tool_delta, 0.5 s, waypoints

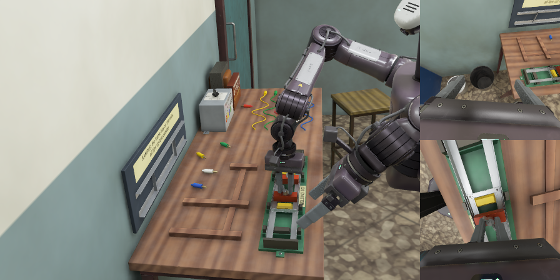R 164 788 1240, 0 100 0, -93 0 36, 20. L 155 552 796, -65 73 20, 37 8 93, 110. Base. Camera 854, -4 44 90, 100 9 0

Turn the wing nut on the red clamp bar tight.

R501500500499500619499 L500499500 B499500500
